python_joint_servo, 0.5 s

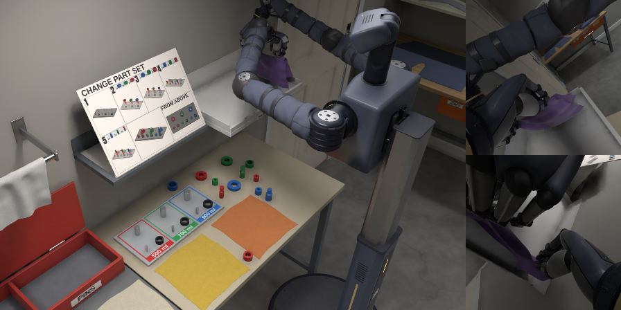R joints 88 21 -55 43 83 -95 -75, 694 -214 492, 19 -23 -95, -1 97 -23, 0, tips 15 32 124, 21 45 124, 4 44 124, -12 47 121, -28 49 109. L joints 90 -2 -72 63 101 -60 -30, 550 -211 521, 6 -23 -97, -1 97 -23, 0, tips 15 -49 122, 23 -55 126, 4 -43 123, -12 -47 122, -28 -49 109. Torso joints 902. Base. Camera -466 1330 1431, 49 -62 -62, -76 -65 4
right.servo_j([1.538, 0.373, -0.962, 0.744, 1.445, -1.655, -1.310])
right.gripper.move(0.000)
right.move_thumb(0.015, 0.032, 0.124)
right.move_index(0.021, 0.045, 0.124)
right.move_middle(0.004, 0.044, 0.124)
right.move_ring(-0.012, 0.047, 0.121)
right.move_little(-0.028, 0.049, 0.109)
left.servo_j([1.564, -0.031, -1.254, 1.097, 1.769, -1.039, -0.519])
left.gripper.move(0.000)
left.move_thumb(0.015, -0.049, 0.122)
left.move_index(0.023, -0.055, 0.126)
left.move_middle(0.004, -0.043, 0.123)
left.move_ring(-0.012, -0.047, 0.122)
left.move_little(-0.028, -0.049, 0.109)
torso.move(0.902)
base.move(0.000, 0.000, 0.000)

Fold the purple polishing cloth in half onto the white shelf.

right.servo_j([1.513, 0.326, -0.997, 0.789, 1.396, -1.627, -1.243])
right.move_thumb(0.017, 0.048, 0.118)
right.move_index(0.020, 0.037, 0.120)
right.move_middle(0.004, 0.042, 0.123)
right.move_little(-0.027, 0.049, 0.109)
left.servo_j([1.469, 0.117, -1.246, 1.263, 1.777, -0.968, -0.549])
left.move_thumb(0.021, -0.080, 0.102)
left.move_index(0.019, -0.032, 0.114)
left.move_middle(0.005, -0.036, 0.119)
torso.move(0.900)
